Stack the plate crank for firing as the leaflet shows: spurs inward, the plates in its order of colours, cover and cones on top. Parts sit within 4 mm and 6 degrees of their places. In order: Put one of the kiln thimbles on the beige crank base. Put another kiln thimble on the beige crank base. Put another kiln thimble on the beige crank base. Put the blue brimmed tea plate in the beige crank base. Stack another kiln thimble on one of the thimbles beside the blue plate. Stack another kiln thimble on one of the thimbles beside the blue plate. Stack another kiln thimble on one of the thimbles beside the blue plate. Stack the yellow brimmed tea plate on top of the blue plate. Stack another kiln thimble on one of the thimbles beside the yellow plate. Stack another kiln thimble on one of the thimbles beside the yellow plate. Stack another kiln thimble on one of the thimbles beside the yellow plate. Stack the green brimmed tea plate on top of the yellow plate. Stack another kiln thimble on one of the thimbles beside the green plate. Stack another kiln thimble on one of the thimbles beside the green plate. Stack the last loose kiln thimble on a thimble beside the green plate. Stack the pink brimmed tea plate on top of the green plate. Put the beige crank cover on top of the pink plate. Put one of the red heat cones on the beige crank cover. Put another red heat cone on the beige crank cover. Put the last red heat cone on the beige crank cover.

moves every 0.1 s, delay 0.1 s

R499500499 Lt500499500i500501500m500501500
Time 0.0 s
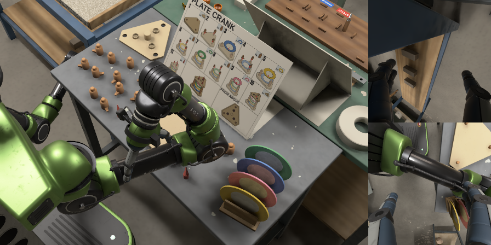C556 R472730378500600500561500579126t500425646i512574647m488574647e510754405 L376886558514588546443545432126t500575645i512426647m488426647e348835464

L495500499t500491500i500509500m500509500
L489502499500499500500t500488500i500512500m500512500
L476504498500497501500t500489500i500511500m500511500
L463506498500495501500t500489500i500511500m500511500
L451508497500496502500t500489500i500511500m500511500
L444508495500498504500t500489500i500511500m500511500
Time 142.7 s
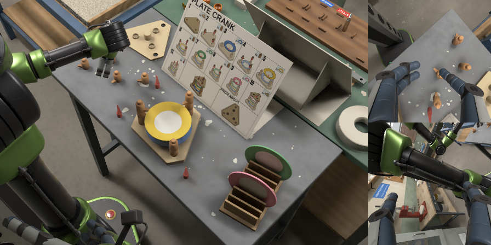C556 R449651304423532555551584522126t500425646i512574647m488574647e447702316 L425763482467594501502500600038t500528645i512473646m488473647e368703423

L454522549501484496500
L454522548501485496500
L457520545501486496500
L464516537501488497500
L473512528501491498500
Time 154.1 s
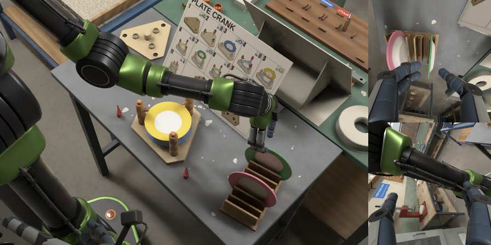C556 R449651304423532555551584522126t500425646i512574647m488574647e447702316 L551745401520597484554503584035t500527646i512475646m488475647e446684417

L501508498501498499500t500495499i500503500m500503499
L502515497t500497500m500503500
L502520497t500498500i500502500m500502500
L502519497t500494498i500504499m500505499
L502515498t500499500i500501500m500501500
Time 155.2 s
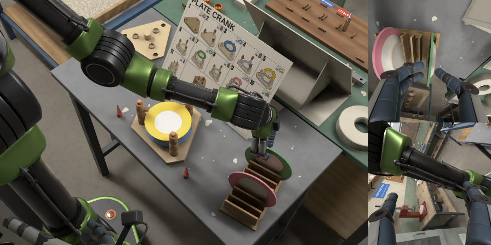C556 R449651304423532555551584522126t500425646i512574647m488574647e447702316 L553753399521597485552502585023t500520645i512480646m488480646e450680415

hold
L498499501
L498498501
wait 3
L498499501t500496500i500505500m500505500
hold
Lt500495500i500505500m500506500
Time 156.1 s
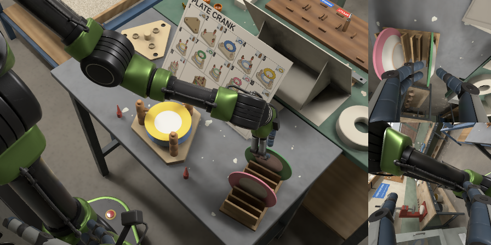C556 R449651304423532555551584522126t500425646i512574647m488574647e447702316 L553753399521597485552502585022t500520645i512481647m488481647e450680415

Lt500495500i500505500m500506500
Lt500495500i500505500m500506500
Lt500495500i500506500m500506500
Lt500495500i500506500m500506500
Lt500495500i500506500m500506500
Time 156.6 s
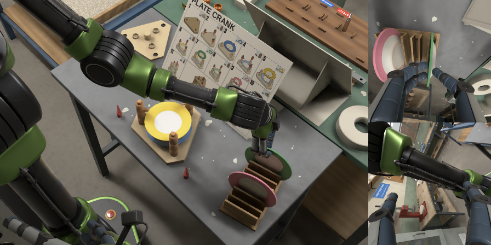C556 R449651304423532555551584522126t500425646i512574647m488574647e447702316 L553753399521597485552502585006t500513645i512489647m488490647e450680415

Lt500495500i500506499m500501499
Lt500499500i500502499m500502499
Lt500489494i500509495m500511495
Lt500478486i500518490m500520490
Lt500471481i500524487m500525486
hold
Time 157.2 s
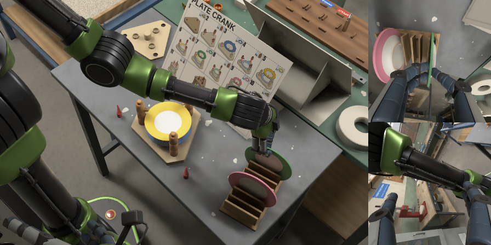C556 R449651304423532555551584522126t500425646i512574647m488574647e447702316 L553753399521597485552502585000t500509644i512493646m488493646e450680415

Lt500473483
L498495501
L499491501
L499479501
L499466501
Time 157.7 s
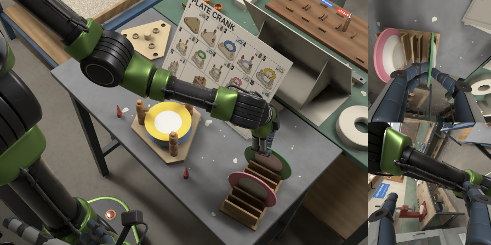C556 R449651304423532555551584522126t500425646i512574647m488574647e447702316 L553752399521597485552502585000t500508644i512493646m488493646e450681415

L499450501
L498440501
L498434500
L498433500500499500500
L496437502499499501500
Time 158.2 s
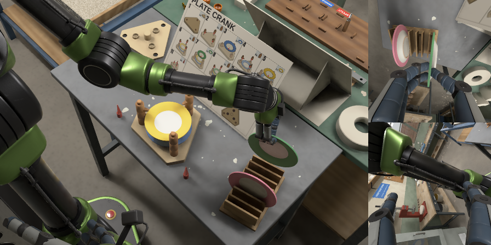C556 R449651304423532555550584522126t500425646i512574647m488574647e447702316 L553734399521597485552502585000t500508644i512493646m488493646e448682416

L493445504497498501500
L484459511494497503500
L474474519490495504500
L461491529486492506500
L452504536483490508500
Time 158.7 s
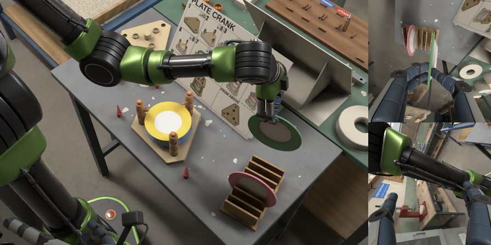C556 R449651304423532555550584522126t500425646i512574647m488574647e447702316 L549714402520596480549508587000t500508644i512493646m488493646e448682418

L445514540481489509500
L442520541479489509500
L441524540479488509500
L441525538478488510500
L441521537478488510500
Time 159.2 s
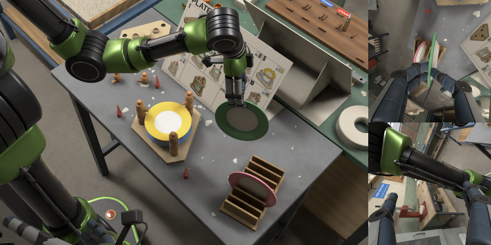C556 R449651304423532555551584522126t500425646i512574647m488574647e447702316 L528719416515590459534535587000t500508644i512493646m488493646e433694429

L441516537478488510500
L441510537479488509500t500475484i500524486m500525486
L441506537479488509500
L441503537479488509500
L442503537479489510500
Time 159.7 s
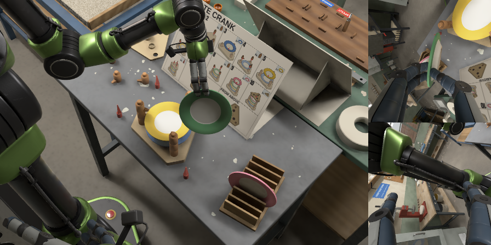C556 R449651304423532555551584522126t500425646i512574647m488574647e447702316 L505725429514575436513563577000t500507643i512493646m488493647e414702437

L445505535479489509500
L450509532480490509500
L459515526483491507500
L470519519486493506500t500476486i500525486m500526485
L481518511491495504500
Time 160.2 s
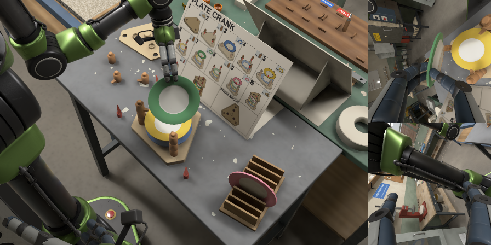C556 R449651304423532555551584521126t500425646i512574647m488574647e447702316 L483728442518557419494582557000t500507643i512493646m488493647e400704439

L489515506494497503500
L495509502
hold
L499501501500500500500
hold
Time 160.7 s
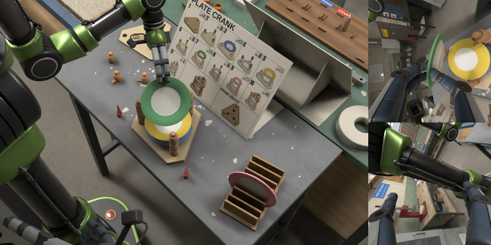C556 R449651304423532555551584521126t500425646i512574647m488574647e447702316 L479733445519550415489587548000t500507643i512492647m488493647e398705438

hold
hold
L499502498500500499500
L500505495
L501508492500500498500t500477487i500526485m500527484
L501510491500499498500
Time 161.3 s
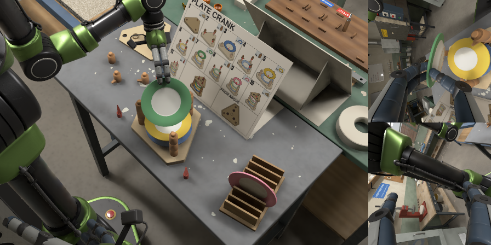C556 R449651304423532555551584521126t500425646i512574647m488574647e447702316 L479734444520550416489587549000t500507643i512492647m488493647e397705438

L501510492
L500509493
L500507495
L499505496
L499503498
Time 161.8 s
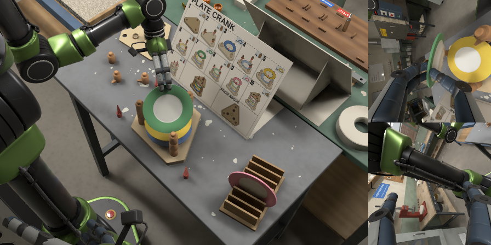C556 R449651304423532555551584522126t500425646i512574647m488574647e447702316 L480738441521550416490587549000t500507643i512493646m488493647e396705437

hold
hold
hold
L499500501t500483491i500520489m500521489
Lt500494498i500507497m500508497
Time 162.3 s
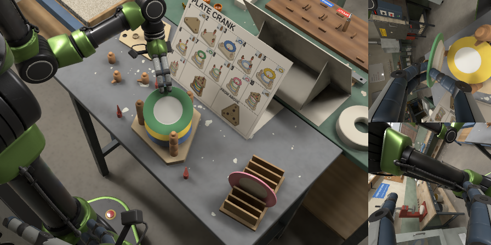C556 R449651304423532555551584522126t500425646i512574647m488574647e447702316 L480739441521550416490587549000t500507643i512493646m488493647e395705437

L499500502t500501500i500499500m500499500
L499501502t500502500i500498500m500498500
L498503504t500503500i500497500m500497500
L498507506500501501500t500503500i500496500m500497500
L497511510t500510501i500491500m500490499
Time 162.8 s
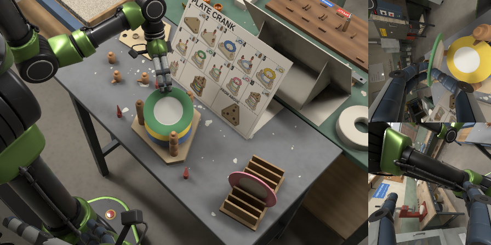C556 R449651304423532555551584522126t500425646i512574647m488574647e447702316 L480740441521550416490587549004t500511644i512490647m488490647e395705437

L496516512500501502500t500512501m500492499
L496519513t500512502
L496521513t500509501
L496522512500500500500
L496522510
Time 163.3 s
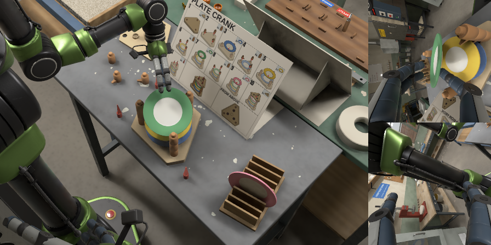C556 R449651304423532555551584521126t500425646i512574647m488574647e447702316 L479747446519550415489587549028t500527646i512481647m488481646e397705438

L497523509t500499500
L497523508t500497500
L498522507t500496500
L498520505t500495500
L498516504t500495500
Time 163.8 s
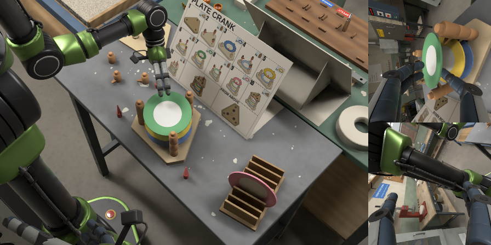C556 R449651304423532555551584521126t500425646i512574647m488574647e447702316 L478756450519550415489587549028t500527646i512481647m488481646e398705440

L498512502
L498507501t500496499
hold
Lt500497499
hold
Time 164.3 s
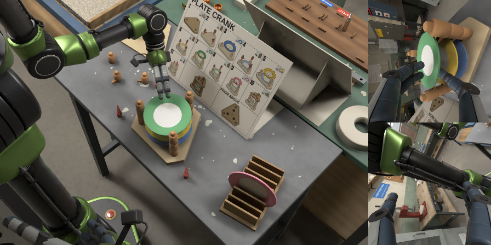C556 R449651304423532555551584521126t500425646i512574647m488574647e447702316 L478760450519550415489587549024t500522646i512481647m488481646e399704440

hold
L499501500
L500502500
L500504501t500499500
L500506501500499500500
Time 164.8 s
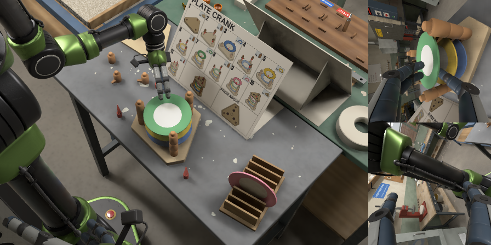C556 R449651304423532555551584522126t500425646i512574647m488574647e447702316 L478761450519550416489587549023t500522645i512481647m488481646e399704440

L499507501
L499508500
L499507501500500500500
L499507502t500500499
L498505505
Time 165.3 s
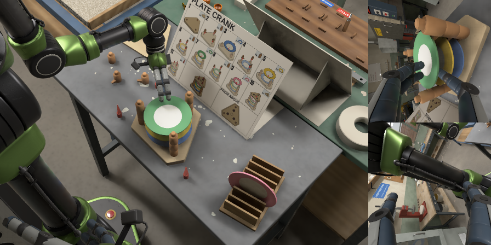C556 R449651304423532555551584522126t500425646i512574647m488574647e447702316 L478764451520550416489587549023t500521645i512481647m488481646e400704441

L497503509t500499500
L496500513502500500500
L496497515505500501500
L496492513511500502500
L497487510517500504500
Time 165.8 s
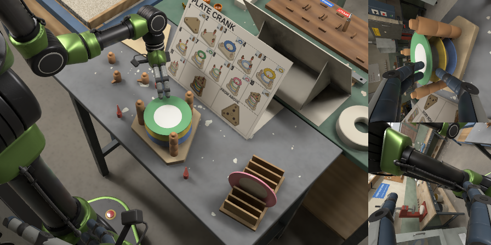C556 R449651304423532555551584521126t500425646i512574647m488574647e447702316 L477765455519553417488585551022t500520645i512481647m488481646e400704442

L497483505521500505500
L498480503523500505500
L498481501520500504500
L499484501516500503500
L499490500510500502500
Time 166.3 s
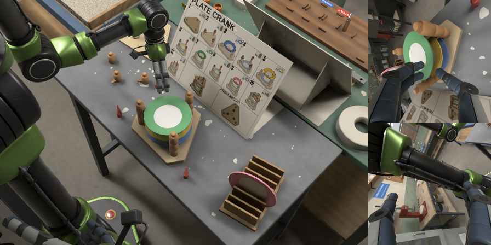C556 R449651304423532555551584522126t500425646i512574647m488574647e447702316 L477759457515574435483567572022t500520645i512481647m488481646e397705438

hold
hold
hold
hold
L494500506501499501500t500504500i500495500m500495500
L487501514503497504500t500508500i500492500m500492500
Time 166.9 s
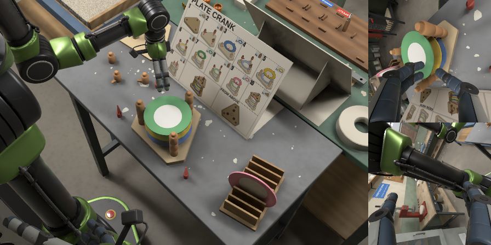C556 R449651304423532555551584522126t500425646i512574647m488574647e447702316 L477757457514579440482562577022t500520645i512481647m488481646e396705437

L476503527506493507500
L466506538508490510500
L458508547510487513500
L453509551511486515500
L451511553512485516500
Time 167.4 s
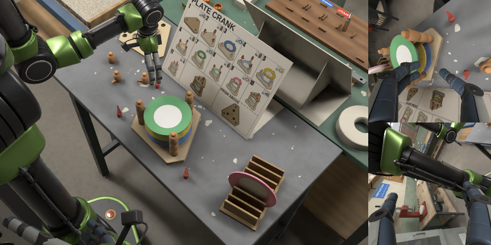C556 R449651304423532555551584522126t500425646i512574647m488574647e447702316 L467759468511584447468553578037t500528645i512474647m488474646e394705436

L451513554513485516500
L451515554513484516500
L452516554513485516500
L452518553513485516500
L452519553513485516500
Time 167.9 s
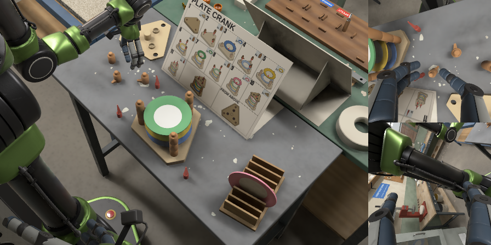C556 R449651304423532555551584521126t500425646i512574647m488574647e447702316 L447764490502593463442531575038t500528645i512473647m488473646e394705438

L454520552512485516500
L457519549512486515500
L465516540510489512500
L474512529508492509500
L484507517505495506500
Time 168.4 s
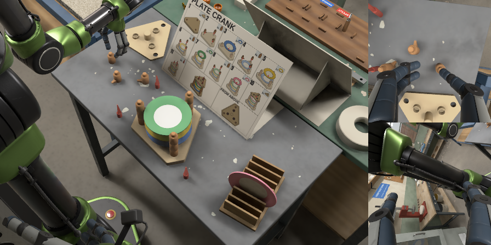C556 R449651304423532555551584521126t500425646i512574647m488574647e447702316 L429772509488596476424507565038t500528645i512473647m488473646e397704444

hold
hold
hold
hold
hold
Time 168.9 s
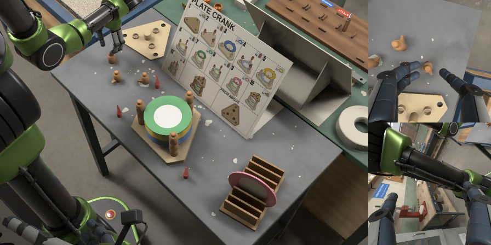C556 R449651304423532555551584521126t500425646i512574647m488574647e447702316 L425774514484597480421500562038t500528645i512473647m488473646e398704446

hold
hold
L500501499
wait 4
L499505500
L499511499
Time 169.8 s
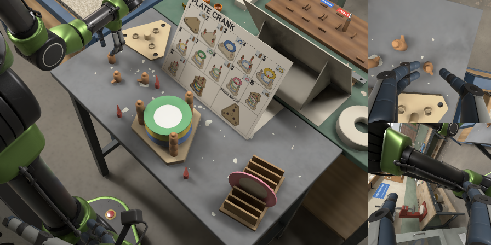C556 R449651304423532555551584521126t500425646i512574647m488574647e447702316 L426774514484597480421500562038t500528645i512473647m488473646e398704446

L500520499
L500526499
L500526500
L499521500
L499513499
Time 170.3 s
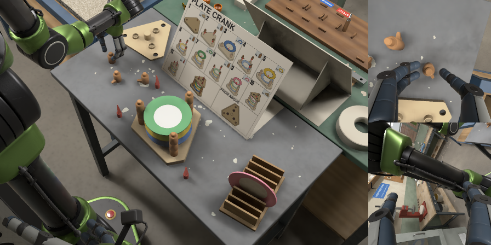C556 R449651304423532555551584521126t500425646i512574647m488574647e447702316 L426782513484596479421500562038t500528645i512473647m488473646e399703448

hold
hold
hold
hold
Lt500496500i500506500m500505500
hold
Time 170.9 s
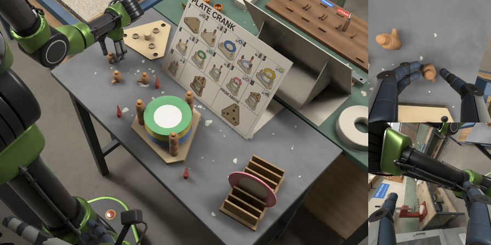C556 R449651304423532555551584521126t500425646i512574647m488574647e447702316 L426785513484597480421500562038t500528645i512473647m488473646e400703448

Lt500496500i500506499
Lt500496500i500506499m500505500
Lt500496500i500505500m500505500
Lt500496500i500504500m500505500
Lt500496500i500504500m500505500
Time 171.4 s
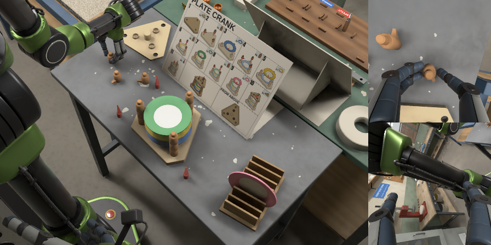C556 R449651304423532555551584521126t500425646i512574647m488574647e447702316 L426785513484597480421500562024t500522645i512482646m488480646e400703448

Lt500496500i500505500m500505500
Lt500498499i500502499m500501499
Lt500494498i500504498m500504498
L499499500t500490496i500507497m500507497
L499497500t500490496m500508497
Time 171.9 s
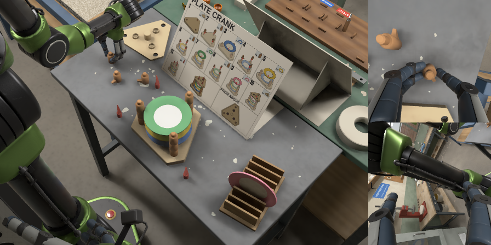C556 R449651304423532555551584521126t500425646i512574647m488574647e447702316 L426785513484597480421500562019t500519645i512484646m488483646e400703448

L499491500500502500500i500508497
L500481498500504500500
L502470493500509500500
L505460487500514500500
L509455478500519500500
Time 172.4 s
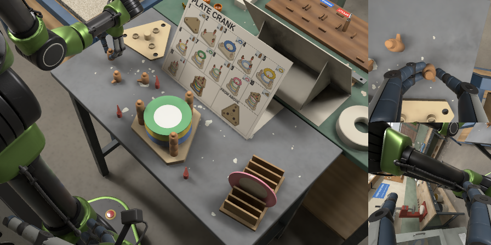C556 R449651305423532555551584521126t500425646i512574647m488574647e447702316 L426779512483597481425500566017t500518644i512484646m488483646e398704446

L513455470500523500500
L515458463499525500500
L517463460499525500500
L518467458499525500500
L519470457499525500500
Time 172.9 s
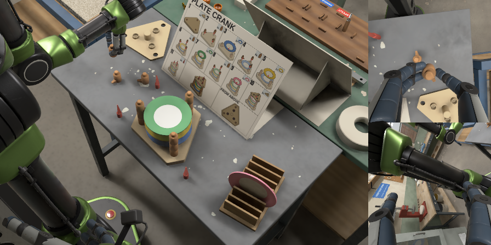C556 R449651304423532555551584522126t500425646i512574647m488574647e447702316 L432762500477597487450500586017t500518644i512484646m488483646e391705435

L519472457499526500500
L519474457499526499500
L519475457499526499500
L518476457499525499500
L518477458499525500500
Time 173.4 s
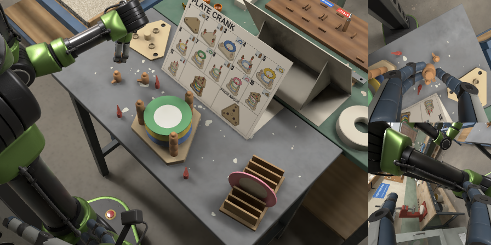C556 R449651304423532555551584522126t500425646i512574647m488574647e447702316 L441751483474597496484500599017t500518644i512484646m488483646e382705429

L518479459499525500500
L518480459499525500500
L518481459499526500500
L517482459499526500500
L516484459499525500500
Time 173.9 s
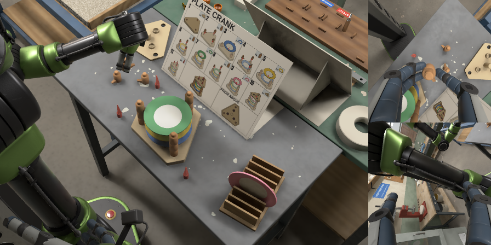C556 R449651304423532555550584522126t500425646i512574647m488574647e447702316 L449742467474596505519500598017t500518644i512484646m488483646e377705430

L516487459499525499500
L516491459499525499500
L515498461499526499500
L514506463499525500500
L511514467499524500500
